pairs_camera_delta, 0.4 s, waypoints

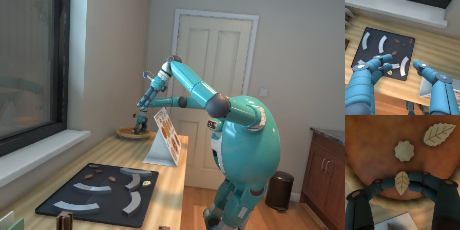R -245 137 1771, -21 95 24, 46 -12 88, 25, tips 0 -24 129, 12 19 131, -12 19 130. L -138 -47 1089, -62 78 6, -12 -17 98, 44, tips 0 31 146, 12 -30 146, -12 -30 146. Base. Camera 496, 10 -98 -17

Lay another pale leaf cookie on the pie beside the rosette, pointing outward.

R: position x=+0 y=+0 z=+0 grip=+4 thumb thumb_x=+0 thumb_y=-2 thumb_z=-1 index index_x=+0 index_y=+3 index_z=+0 middle middle_x=+0 middle_y=+3 middle_z=+0 | L: position x=+0 y=+0 z=+0 grip=+1 thumb thumb_x=+0 thumb_y=+0 thumb_z=+0 index index_x=+0 index_y=+0 index_z=+0 middle middle_x=+0 middle_y=+0 middle_z=+0 | base forward=+0 left=+0 turn_left=+0.0
